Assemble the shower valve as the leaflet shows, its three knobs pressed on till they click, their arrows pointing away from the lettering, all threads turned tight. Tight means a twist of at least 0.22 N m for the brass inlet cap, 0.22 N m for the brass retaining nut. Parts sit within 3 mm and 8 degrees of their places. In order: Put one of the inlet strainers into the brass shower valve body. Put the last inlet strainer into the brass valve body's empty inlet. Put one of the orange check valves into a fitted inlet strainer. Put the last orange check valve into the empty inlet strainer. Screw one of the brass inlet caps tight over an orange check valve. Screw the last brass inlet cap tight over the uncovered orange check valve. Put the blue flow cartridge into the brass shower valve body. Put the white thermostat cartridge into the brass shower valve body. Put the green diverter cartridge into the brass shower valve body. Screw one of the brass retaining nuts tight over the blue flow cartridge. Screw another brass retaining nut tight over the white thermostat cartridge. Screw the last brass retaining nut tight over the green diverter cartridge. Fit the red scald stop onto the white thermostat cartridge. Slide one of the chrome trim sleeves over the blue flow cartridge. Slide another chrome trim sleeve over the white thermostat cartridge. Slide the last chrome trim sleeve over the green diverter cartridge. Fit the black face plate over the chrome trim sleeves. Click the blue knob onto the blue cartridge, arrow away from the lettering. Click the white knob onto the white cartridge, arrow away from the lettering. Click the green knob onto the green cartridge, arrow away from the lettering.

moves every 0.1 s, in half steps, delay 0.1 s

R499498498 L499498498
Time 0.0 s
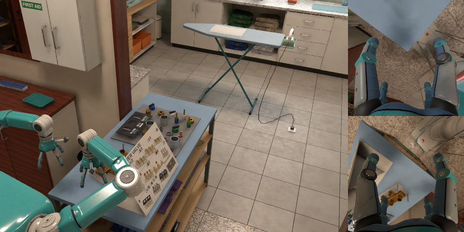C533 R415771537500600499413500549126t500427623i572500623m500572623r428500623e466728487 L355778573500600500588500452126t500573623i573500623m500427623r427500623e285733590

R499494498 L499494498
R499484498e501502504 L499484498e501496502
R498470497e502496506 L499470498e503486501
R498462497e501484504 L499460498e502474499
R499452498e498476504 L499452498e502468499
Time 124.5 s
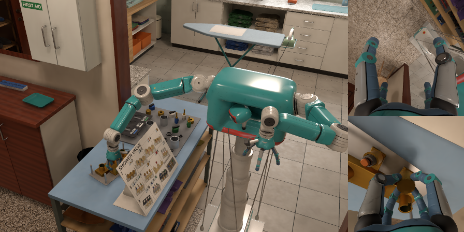C533 R427819607500600499415500448029t500479623i521500623m500522622r478500623e465731659 L602736535501600500408501538126t500573623i573500623m500427623r427500623e672697526

R499496502498612499500
R499494502499612498500
R499494502499610498500e499494498
R501496502500610500500
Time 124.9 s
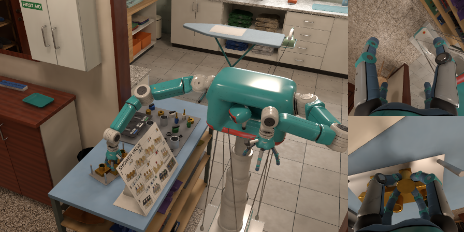C533 R427819606501600499404501528029t500479623i521500623m500522622r478500623e465731659 L602736535501600500408501538126t500573623i573500623m500427623r427500623e672697526

R501494502500612500500
R501494502498612499500t500515493i479499489m500480490r522499489
R501494502498612499500t500517492i476499487m500477488r525499487
R501494502500606500500t500518491i475499486m500476487r526499486
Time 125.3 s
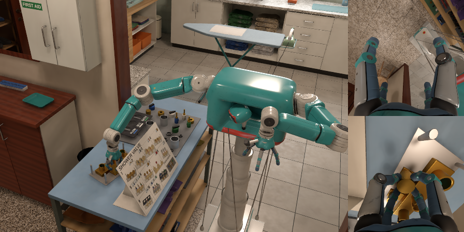C533 R427819606500600499455501589029t500479623i521500623m500522622r478500623e465731659 L602736535501600500408501538126t500573623i573500623m500427623r427500623e672697526

R501494502500568500500i475499486r526499486
Ri475499486r526499486
R501494502500506500500
hold
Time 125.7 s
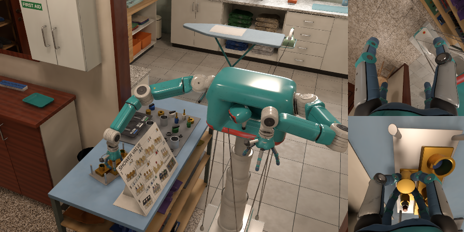C533 R427819607500600499482501598030t500479623i521500623m500522622r478500623e465731659 L602736535501600500408501538126t500573623i573500623m500427623r427500623e672697526

Rt500514493i481499490m500481491r520499490
Rt500505498i493500497m500493497r507500497
Rt500499500i501500500m500501500r499500500
Rt500498500i502500500m500502500r498500500
Rt500497500i502500500m500503500r497500500
Rt500497500i503500500m500504500r496500500
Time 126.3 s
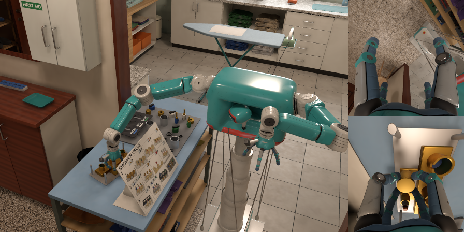C533 R427819607500600499483501599036t500475623i524500623m500524623r475500623e465731659 L602736535501600500408501538126t500573623i573500623m500427623r427500623e672697526

Rt500495500i505500500m500505500r495500500
hold
hold
hold
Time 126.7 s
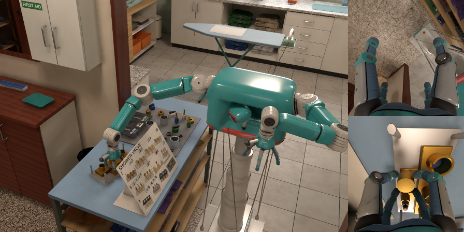C533 R427819607500600499483501599045t500470623i529500623m500529623r471500623e465731659 L602736535501600500408501538126t500573623i573500623m500427623r427500623e672697526

R502494501
R501474502
R500452506500496500500t500498500i502500500m500503501r498500500
R500448521500470500500e492454527
R500456540500442500500i502500500m500502500e494456540
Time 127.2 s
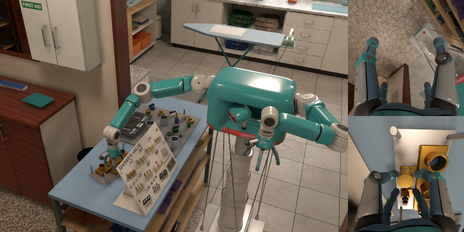C533 R427812608500600499479501598047t500469624i530500623m500530623r470500623e463725663 L602736535501600500408501538126t500573623i573500623m500427623r427500623e672697526

R500474554500424500500e499466546
R500490561500416500500
R500496563500412500500
R502498563502410501500
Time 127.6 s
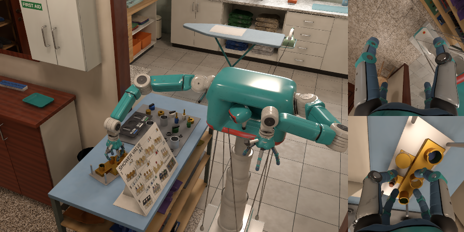C533 R427808619500600499430501571049t500468624i531500623m500531623r469500623e463719672 L602736535501600500408501538126t500573623i573500623m500427623r427500623e672697526

R502498563502408501500
R502498561500408500500
R500496561500410500500
R500496563500410500500
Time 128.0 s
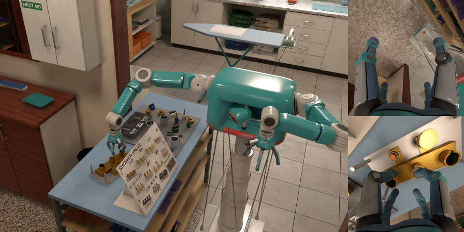C533 R427808632500600499401500511050t500468624i531500623m500531623r469500623e465713680 L602736535501600500408501538126t500573623i573500623m500427623r427500623e672697526

R500498563500410500500
R502498563502410501500
R502496563502410501500
R500496561500410500500
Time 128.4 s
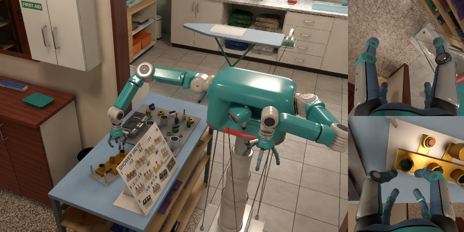C533 R427808646500600500415500447050t500468624i531500623m500531623r469500623e467707686 L602736535501600500408501538126t500573623i573500623m500427623r427500623e672697526

R500498561500410500500
R502498563502410501500
R501498563502410501500
R500496561500410500500
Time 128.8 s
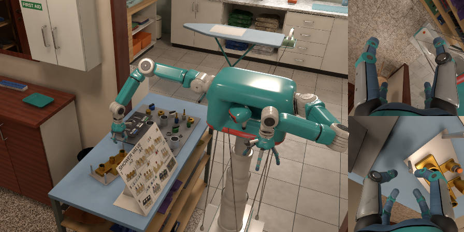C533 R427808658500600500459500409050t500468624i531500623m500531623r469500623e468703689 L602736535501600500408501538126t500573623i573500623m500427623r427500623e672697526

R500496561500412500500
R499498556502416501500
R499498544502434501500
R501498530500456500500
